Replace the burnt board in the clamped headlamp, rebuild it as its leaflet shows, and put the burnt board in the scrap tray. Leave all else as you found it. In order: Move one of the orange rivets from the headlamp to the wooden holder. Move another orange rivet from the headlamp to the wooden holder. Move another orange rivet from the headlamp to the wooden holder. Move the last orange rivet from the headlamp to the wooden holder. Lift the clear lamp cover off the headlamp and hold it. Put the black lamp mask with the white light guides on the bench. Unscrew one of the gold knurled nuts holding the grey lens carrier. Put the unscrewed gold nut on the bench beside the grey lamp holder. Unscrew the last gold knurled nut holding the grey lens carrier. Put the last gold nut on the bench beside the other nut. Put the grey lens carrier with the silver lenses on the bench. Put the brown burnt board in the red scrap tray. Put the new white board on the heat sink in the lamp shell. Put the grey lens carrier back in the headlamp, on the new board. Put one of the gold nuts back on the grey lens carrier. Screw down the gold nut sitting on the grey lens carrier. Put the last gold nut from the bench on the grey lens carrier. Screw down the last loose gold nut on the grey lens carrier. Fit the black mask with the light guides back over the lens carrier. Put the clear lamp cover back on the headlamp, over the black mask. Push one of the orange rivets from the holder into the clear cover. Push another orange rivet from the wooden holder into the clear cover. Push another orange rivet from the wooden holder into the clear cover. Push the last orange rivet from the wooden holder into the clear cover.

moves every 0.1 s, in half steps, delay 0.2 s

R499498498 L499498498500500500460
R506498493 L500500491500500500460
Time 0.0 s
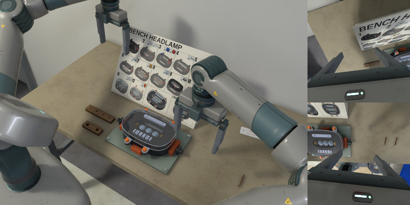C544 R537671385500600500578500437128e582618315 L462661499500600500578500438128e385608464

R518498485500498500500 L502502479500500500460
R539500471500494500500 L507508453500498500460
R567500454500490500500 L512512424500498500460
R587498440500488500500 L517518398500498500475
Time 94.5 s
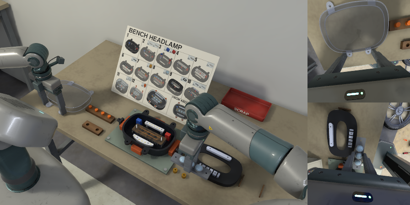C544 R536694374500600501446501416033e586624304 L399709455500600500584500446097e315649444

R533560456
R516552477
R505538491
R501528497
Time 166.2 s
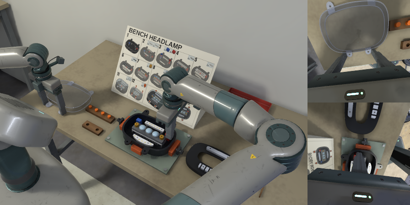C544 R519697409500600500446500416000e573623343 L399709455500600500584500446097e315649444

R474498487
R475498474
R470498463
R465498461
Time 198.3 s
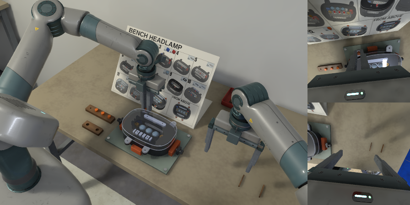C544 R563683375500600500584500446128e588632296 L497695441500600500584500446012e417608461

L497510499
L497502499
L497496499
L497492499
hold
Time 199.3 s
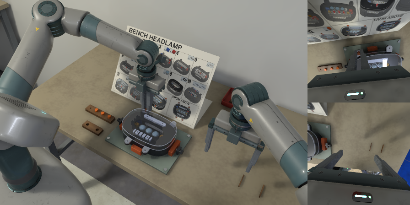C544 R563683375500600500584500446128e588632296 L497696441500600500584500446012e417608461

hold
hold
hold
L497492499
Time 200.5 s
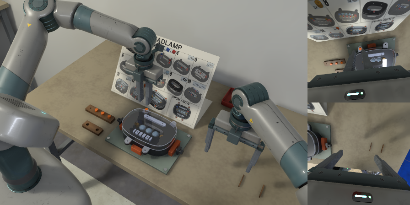C544 R563683375500600500584501446128e588632296 L495684441500600501584500446023e411602459

L359534523498500501500e367534521
L358536521e364540516
L358536521e363544508
L370538520
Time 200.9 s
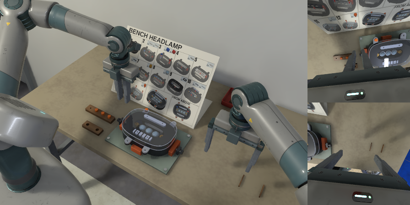C544 R563683375500600500584500446128e588632296 L475685445501600501584500446023e389604463

L393544516
L424552511
L454560506
L477562502
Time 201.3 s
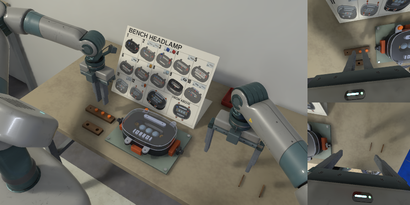C544 R562683375500600500584500446128e588632296 L451692449501600500584499446023e367612464

L491556500
L497540497
hold
L499508498
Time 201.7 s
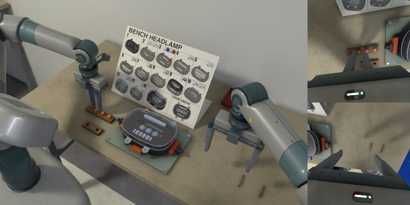C544 R563683376500600500584500446128e588632296 L445702450500600500584500446023e362619465

hold
hold
hold
hold
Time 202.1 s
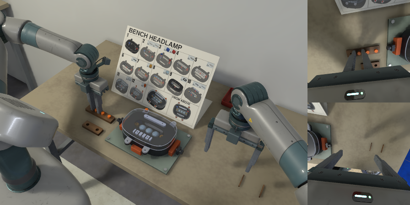C544 R563683376500600500584500446128e588632296 L445705450500600500584500446023e363620466

hold
hold
L501498497
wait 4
L499498498500500500477
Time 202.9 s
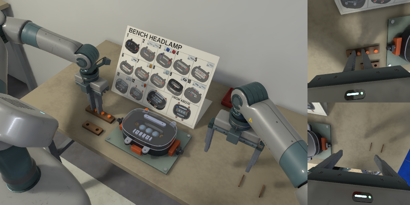C544 R563683376500600500584500446128e588632296 L445705449500600500584500446023e363620466

hold
hold
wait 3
L499486498
L499468498e499482494
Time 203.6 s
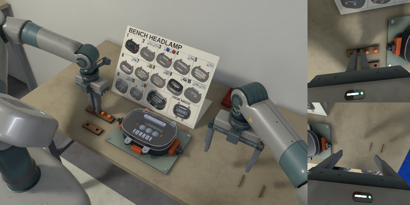C544 R563683376500600500584500446128e588632296 L445705449500600500584500446012e363620466

L505442498e501466488
L516422493
L549420482
L583430471
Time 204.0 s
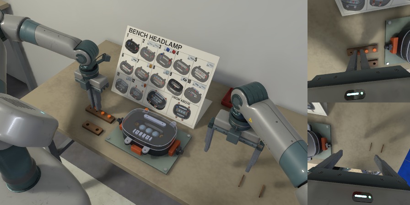C544 R563683376500600500584500446128e588632296 L446700449500600500584500446012e363617465

L610444463
L624454459e635448493
L628460457e637452486
L627460455
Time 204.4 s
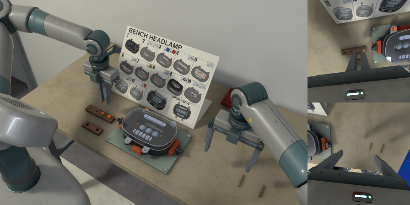C544 R563683376500600500584500446128e588632296 L456690446500600500584500446012e374609464

L627460455
L627460455
L629462456
L628462457e627480460
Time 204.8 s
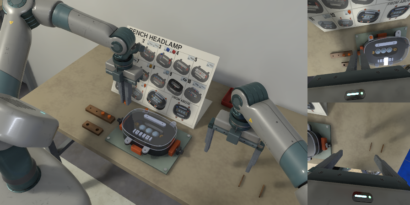C544 R563683375500600500584500446128e588632296 L480682438499600500584501446012e397601461

L628460457e626482453
L628460457e624486448
L628462457e622496444
L622472459e617504444
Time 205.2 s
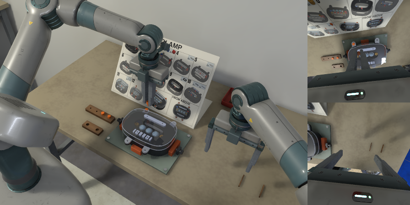C544 R563683375500600500584500446128e588632296 L502676432499600500584501446012e418597455

L595510467
L564550477
L533586489
L512596497
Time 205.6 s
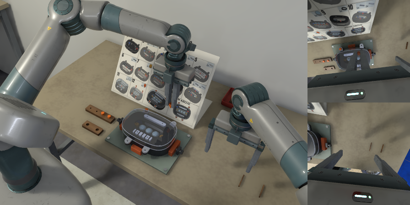C544 R563683375500600500584500446128e588632296 L521674425499600500584501446012e437597446

L500584500e519540513
L497560499
L497534497
hold
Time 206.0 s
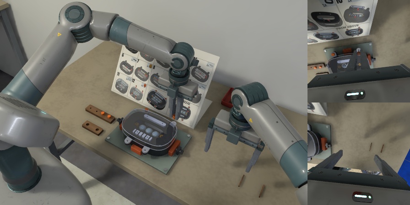C544 R563683376500600500584500446128e588632296 L524689425500600500584500446012e443604447

hold
hold
hold
hold
hold
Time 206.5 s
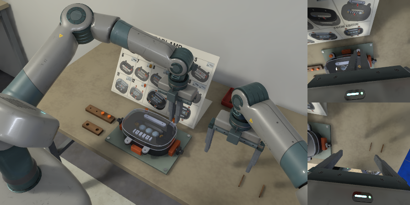C544 R563683375500600500584500446128e588632296 L524692424500600500584500446012e443606448

L496498500
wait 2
L496500500
L496502500
L496508500
L497514499
L497516499
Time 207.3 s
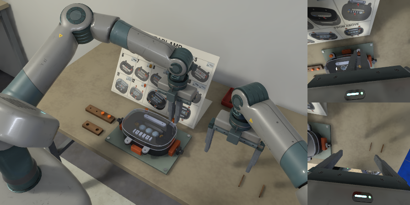C544 R563683375500600500584500446128e588632296 L523692424500600500584500446012e443606448

L497512499
L497508499
hold
hold
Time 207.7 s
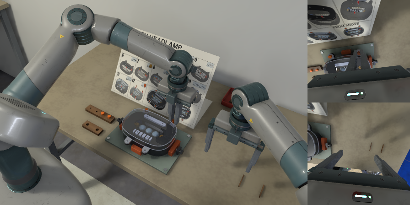C544 R563683375500600500584500446128e588632296 L523694424500600500584500446012e443607448

L497506499
L497510499
L497516499
L498516501
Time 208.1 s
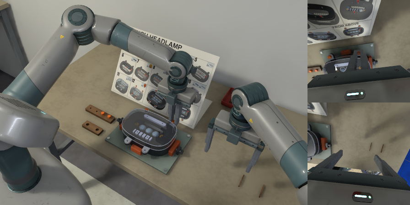C544 R563683375500600500584500446128e588632296 L523695424500600500584500446012e444608448

L496518502
hold
L496510502
L496502502
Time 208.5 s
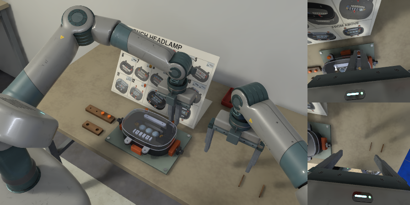C544 R563683375500600500584500446128e588632296 L524696424501600500584500446012e444608449

L496496502
L496492502
hold
hold
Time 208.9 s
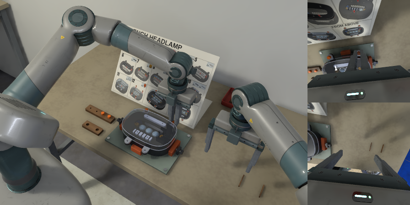C544 R563683375500600500584500446128e588632296 L524696424500600500584500446012e444608449

hold
L496492502502500499511
hold
hold
L497496499
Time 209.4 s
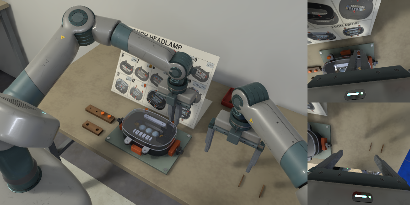C544 R563683375500600500584500446128e588632296 L523696424500600500584500446023e444608449

hold
hold
L497490499
L497478499
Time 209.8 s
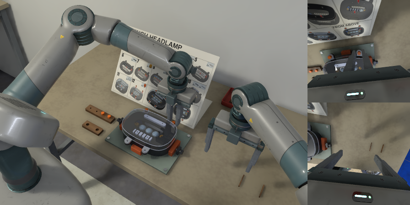C544 R563683375500600500584500446128e588632296 L523695424500600500584500446023e443608449

L496452500e496478491
L494424501e489464485
L472418506
L435436517
